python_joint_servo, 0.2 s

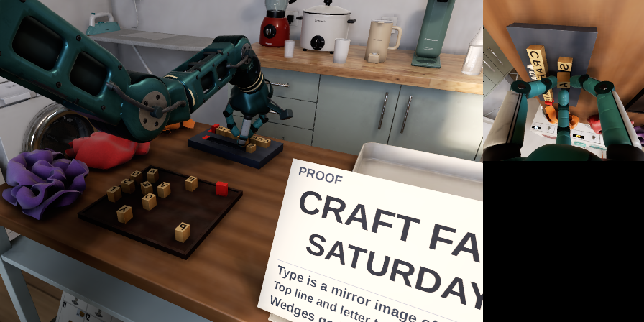R joints 3 43 61 -6 -59 -141, 705 -3 59, 21 29 -93, -83 56 -1, 19, tips 0 -20 152, 17 10 152, -12 7 150. Torso joints 689. Base. Camera 1 -355 406, 79 39 -47, 45 -89 2
arm.servo_j([0.060, 0.745, 1.059, -0.110, -1.032, -2.454])
arm.gripper.move(0.019)
arm.move_thumb(0.000, -0.020, 0.152)
arm.move_index(0.017, 0.010, 0.152)
arm.move_middle(-0.012, 0.007, 0.150)
torso.move(0.689)
base.move(0.000, 0.000, 0.000)

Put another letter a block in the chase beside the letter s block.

arm.servo_j([0.058, 0.738, 1.062, -0.117, -1.020, -2.452])
arm.gripper.move(0.004)
arm.move_thumb(0.000, -0.015, 0.150)
arm.move_index(0.011, 0.007, 0.150)
